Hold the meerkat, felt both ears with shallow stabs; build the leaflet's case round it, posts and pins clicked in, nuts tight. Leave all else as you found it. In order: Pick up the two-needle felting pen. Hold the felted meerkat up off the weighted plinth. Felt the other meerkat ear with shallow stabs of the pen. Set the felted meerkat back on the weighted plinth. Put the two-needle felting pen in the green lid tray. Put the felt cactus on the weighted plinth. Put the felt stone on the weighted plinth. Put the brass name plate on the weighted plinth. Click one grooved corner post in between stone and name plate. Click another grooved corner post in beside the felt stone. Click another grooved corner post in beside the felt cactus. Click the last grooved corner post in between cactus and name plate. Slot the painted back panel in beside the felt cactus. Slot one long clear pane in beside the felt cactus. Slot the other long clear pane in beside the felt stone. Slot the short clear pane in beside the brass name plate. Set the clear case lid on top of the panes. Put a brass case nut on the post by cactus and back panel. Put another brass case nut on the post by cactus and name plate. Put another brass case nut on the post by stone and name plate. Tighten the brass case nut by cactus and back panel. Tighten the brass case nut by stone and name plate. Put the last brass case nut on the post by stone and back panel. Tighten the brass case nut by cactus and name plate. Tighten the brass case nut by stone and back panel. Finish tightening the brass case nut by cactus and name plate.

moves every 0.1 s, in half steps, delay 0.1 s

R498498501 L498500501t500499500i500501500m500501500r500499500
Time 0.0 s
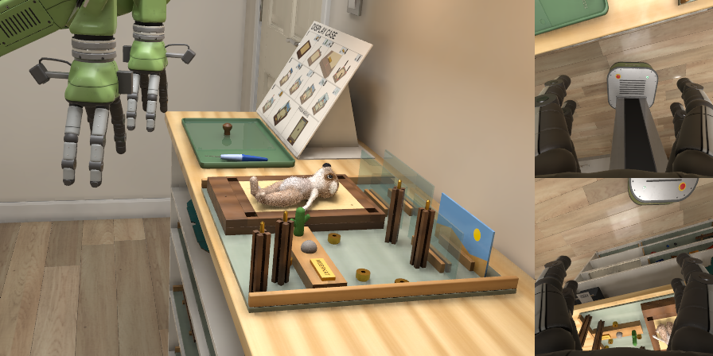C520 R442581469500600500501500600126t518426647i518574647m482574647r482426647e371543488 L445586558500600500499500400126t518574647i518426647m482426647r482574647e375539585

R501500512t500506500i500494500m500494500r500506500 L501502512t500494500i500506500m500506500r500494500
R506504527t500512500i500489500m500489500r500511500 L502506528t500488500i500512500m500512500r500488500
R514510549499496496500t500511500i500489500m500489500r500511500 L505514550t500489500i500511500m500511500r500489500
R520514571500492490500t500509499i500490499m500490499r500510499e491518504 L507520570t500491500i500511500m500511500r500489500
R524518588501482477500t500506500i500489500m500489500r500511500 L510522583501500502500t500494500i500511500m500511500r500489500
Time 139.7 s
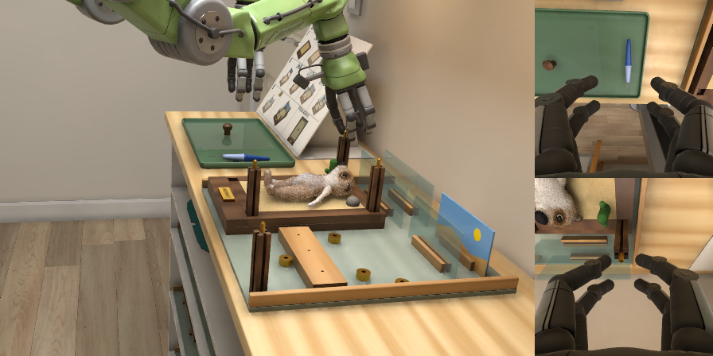C520 R546581543534594509473500596029t518478647i518522647m482522647r482478646e473532480 L491576582499600499524499403065t519541647i518460647m482460647r482540647e426528544

Rt500505500i500495500m500495500
Rt500505500i500495500m500495500r500505500
Rt500505500i500495500m500495500r500505500
Rt500505500i500495500m500495500r500505500
Rt500505500i500495500m500495500r500505500
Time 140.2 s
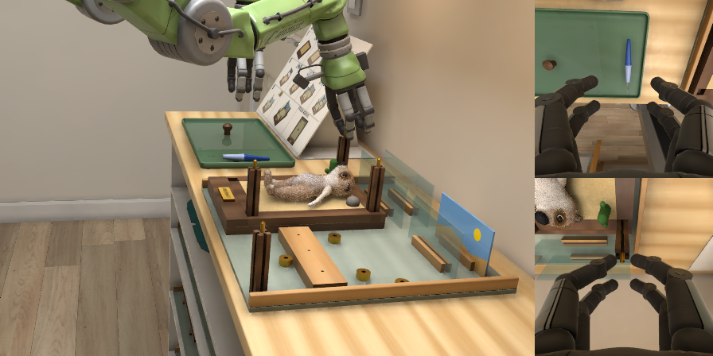C520 R546581543534594509473500596015t519485647i518516647m482515647r482485647e473532480 L491576582499600499524499403065t519541647i518460647m482460647r482540647e426528544

Rt500505500i500495500m500495500r500505500
Rt500505500i500495500m500495500r500505500
Rt500505500i500494500m500494500r500505500
Rt500501500i500499500m500495500r500505500
R498504497t500503498i500494497m500496498r500503498
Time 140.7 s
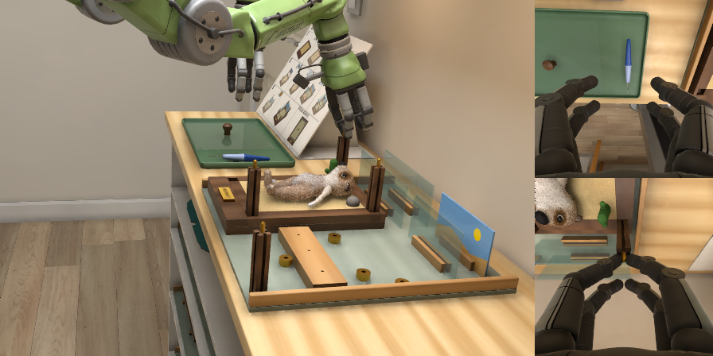C520 R546581543534594509473500596002t519492647i518510648m482507647r482492647e473532480 L491576582500600499524499403065t519541647i518460647m482460647r482540647e426528544

R498510497t500507496i500488494m500491495r500509495
R498512497t500512494i500483491m500485491r500515492
R498516497i500482491
R499522496
R498526494
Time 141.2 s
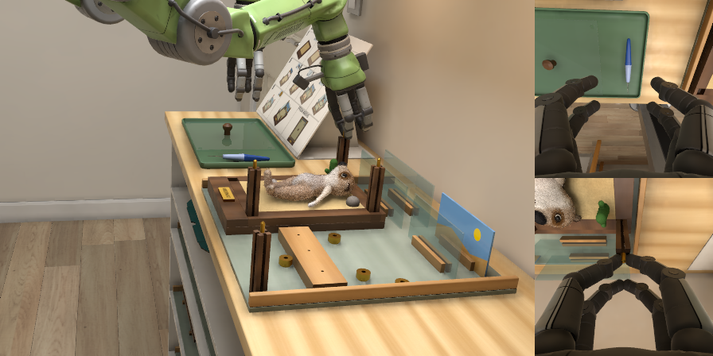C520 R546582543534593510473500596002t518492646i518510647m482505645r482494646e473532481 L491575582500600499524499403065t519541647i518460647m482460647r482540647e426528544

R497530492
R495534493
R497538495
R498542497
R497548495
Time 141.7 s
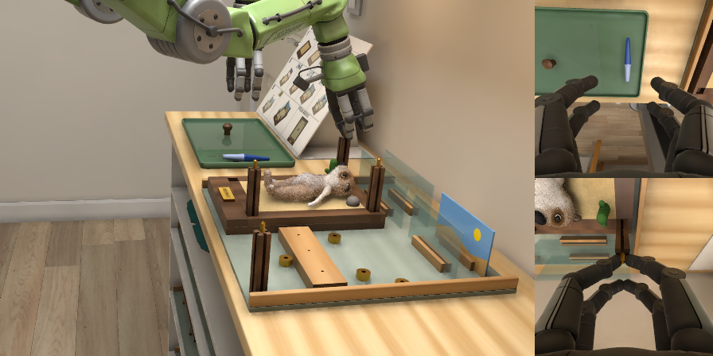C520 R546582543534593510473499596002t518491646i518509646m482505645r482494646e473532481 L491575581500600499524500403065t519541647i518460647m482460647r482540647e426528544

R497552495
R506504501500500500500
hold
R505504504
hold
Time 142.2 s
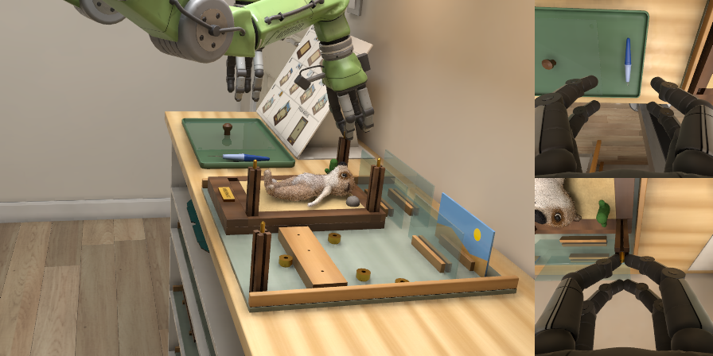C520 R547582543533594510473500596002t519491646i518508646m482505645r482494646e474531481 L491576582499600499524499403065t519541647i518460647m482460647r482540647e426528544

hold
hold
hold
Rt499510495i500487494m500490494r500511494
R501504502t499500498i500498498m500501498r500500498
R501502502t499490500i500510500m500513501r500488501
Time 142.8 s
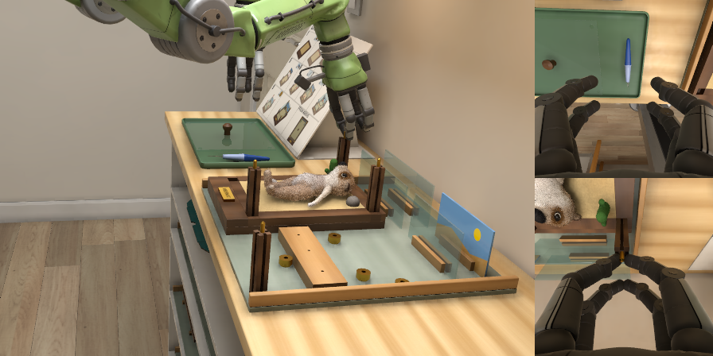C520 R547582543534594510473500596002t519490646i518508646m482506645r482494645e474531481 L491575582500600499524499403065t519541647i518460647m482460647r482540647e426528544

R503498501t500488501i500514501m500516502r500484502
R499484498t500487502i500514502
R497468495t500494501i500507501
R491468484500502500500t500499500m500503500
R486480466500506500500
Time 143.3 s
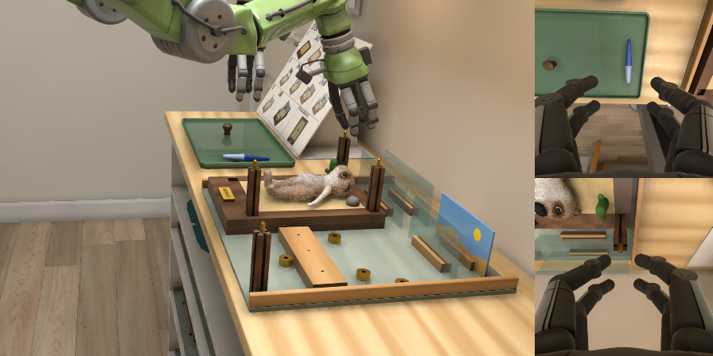C520 R547578543534593510473499596029t518477647i518522647m482521647r482479647e473531481 L491576582499600499524499403065t519541647i518460647m482460647r482540647e426528544

R478488443501514502500
R471492423499520503500
R463496404498526504500
R459498390498534504500
R455500385499542506500
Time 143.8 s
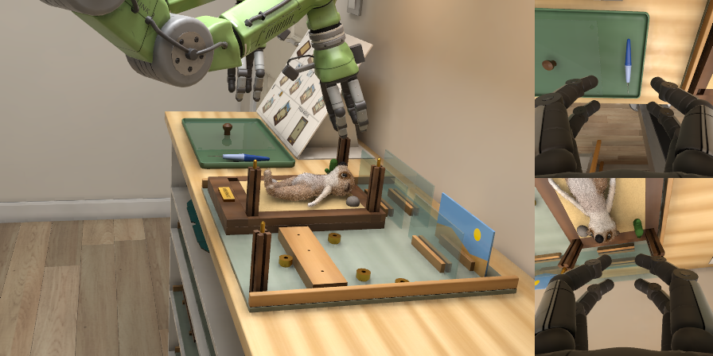C520 R540576523534594504491499600028t518478647i518522647m482522647r482478647e467538471 L491576582499600499524499403065t519541647i518460647m482460647r482540647e426528544

R454500383499546506500
R454502383500546507500
R457502384500548507500 L499500498
R457502384500550507500
R456502382500552507500
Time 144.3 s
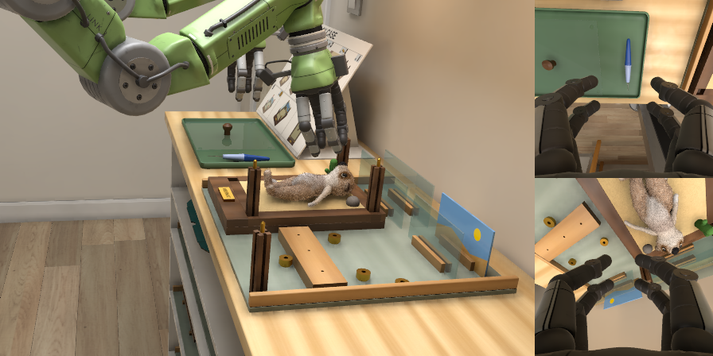C520 R528576492528596492533498594028t518478647i518522647m482522647r482478647e455545455 L491576582499600499524499403065t519541647i518460647m482460647r482540647e426528544

R457502384500552507500
R457504384501550504500
R456504382501546504500
R456504382502544506500
R457504384501540504500
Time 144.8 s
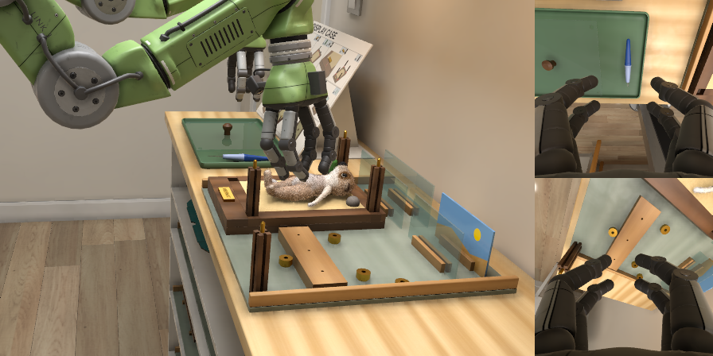C520 R516576460518597485571498570028t518478647i518522647m482522647r482478647e442547443 L491576582499600499524499403065t519541647i518460647m482460647r482540647e426528544

R458502388501534504500
R463502404499528503500
R470504424499520503500
R481510450498510501500
R490514475498506501500
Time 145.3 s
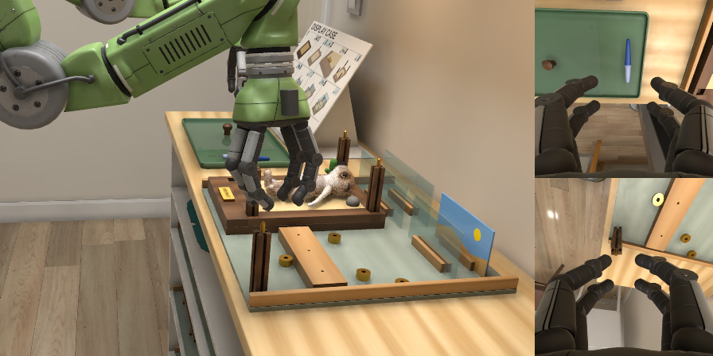C520 R507577434511598483587499550028t518478647i518522647m482522647r482478647e430547439 L491576582499600499524499403065t519541647i518460647m482460647r482540647e426528544

R496510491
R498504497
hold
hold
R498516497499498498500
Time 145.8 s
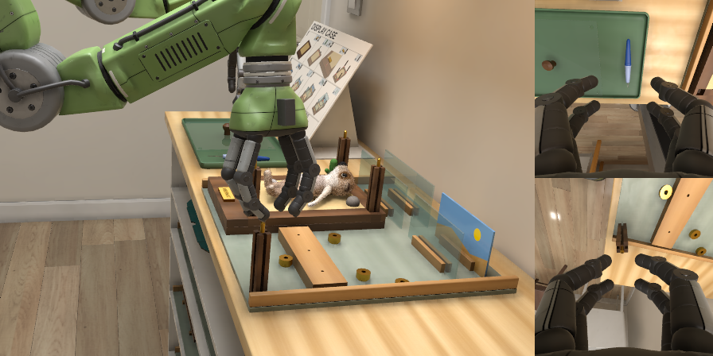C520 R506579433510598482588500548028t518478647i518522647m482522647r482478647e429547439 L491576582499600499524499403065t519541647i518460647m482460647r482540647e426528544

R497534495499496498500
R498546497
R499550498
R498544501
R497530499
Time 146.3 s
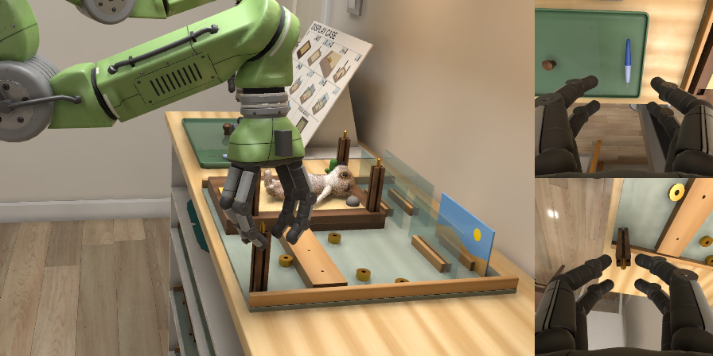C520 R506590432511598482587500550028t518478647i518522647m482522647r482478647e426551439 L491576582499600499524499403065t519541647i518460647m482460647r482540647e426528544

R497516499
hold
hold
hold
Rt500506500i500495500m500495500r500506500
hold
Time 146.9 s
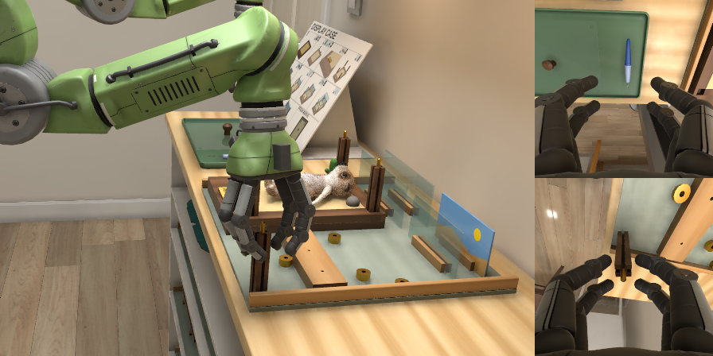C520 R506593432511598482587500550028t518478647i518522647m482522647r482478647e425552439 L491576582499600499524499403065t519541647i518460647m482460647r482540647e426528544

Rt500506500i500495500m500495500r500506500
Rt500506500i500495500m500495500r500506500
Rt500506500i500495500m500495500r500506500
Rt500501500i500499500m500495500r500506500
Rm500495500r500506500
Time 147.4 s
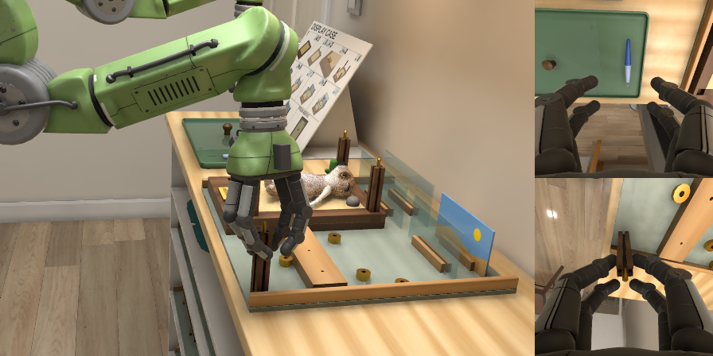C520 R506593432511598482587499550015t518486648i518517648m482514647r482488647e425552439 L491576582499600499524499403065t519541647i518460647m482460647r482540647e426528544

Rm500495500r500506500
Rt500500499m500495500r500506499
Rm500494500
Rt500508497i500489496m500491496r500509496
Rt500520491i500473487m500476485r500525485
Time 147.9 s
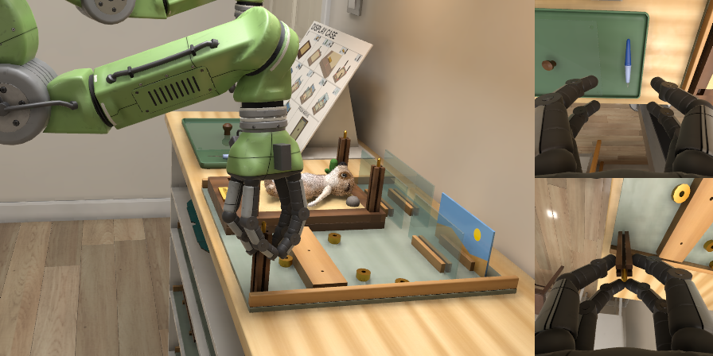C520 R506593432511598482587500550016t518485647i518517647m482508647r482494647e425552439 L491576582499600499524499403065t519541647i518460647m482460647r482540647e426528544

Rt500524489i500468483m500471481r500530481
Rt500523488i500468482r500530480
R497490499i500467482m500471481r500530480
R498474501500498500500t500523488i500466481r500531479
R500464514500494500500t500523487i500465480m500469479r500532478
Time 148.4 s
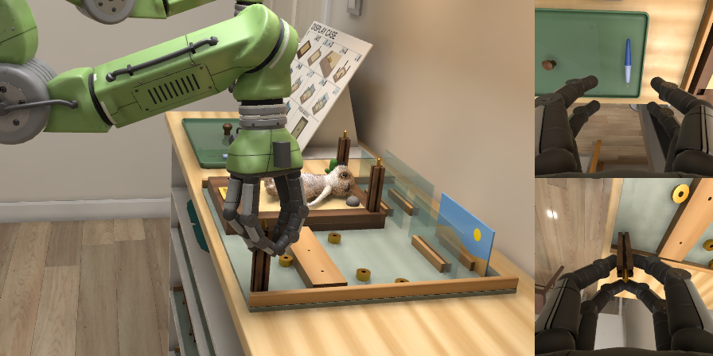C520 R506591432511598482587499550011t518488646i518515646m482506645r482496646e425552439 L491576582499600499524499403065t519541647i518460647m482460647r482540647e426528544

R502464538502490499500t500524487i500464479r500533477
R507464563502484496500t500525486i500463478m500468478r500533476
R512464589503476493500i500462477m500467477r500534475
R515468604503468491500t500527484i500460474m500465474r500536472
R515472611503462491500t500530481i500456469m500461469r500540467e527494504
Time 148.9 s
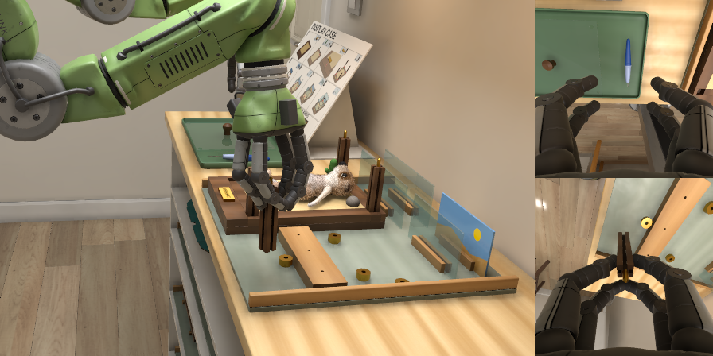C520 R508581449518597485578496563011t518488646i518515646m482506645r482496645e429550438 L491576582499600499524500403065t519541647i518460647m482460647r482540647e426528544

R511474616502458492500t500533478i500453464m500458464r500543462e531494510
R508476618500452493500t500534477i500451462m500456462r500544460e534496518
R502480617499448496500e535496522 Le500502500
R495484617498446497500
R488488617496444501500
